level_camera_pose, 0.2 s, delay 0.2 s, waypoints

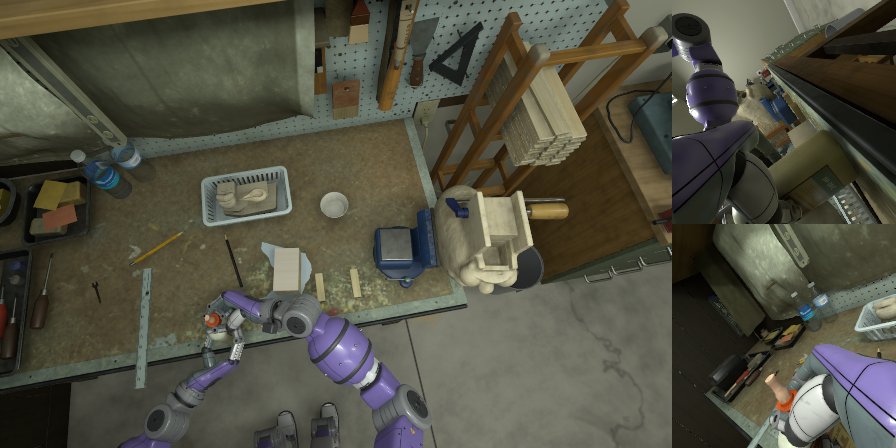R -292 835 68, -78 35 -52, -55 3 84, 0, tips 19 39 122, 17 56 122, 7 46 62, -10 42 55. L -277 902 68, -4 4 100, -100 0 -4, 29, tips 15 -23 124, 21 -67 126, 4 -67 126, -13 -67 123. Camera 983, -1 94 35, 100 1 0
R427709267422535448445503584000t500500500i500500500m500500500r500500500 L431725267496504600400500496029t500500500i500500500m500500500r500500500

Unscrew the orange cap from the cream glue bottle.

R428709267432535436433504574000t503540473i510458469m500499501r500499501 L431726267497504600400501497014t506449474i499532486m501519492r502514495
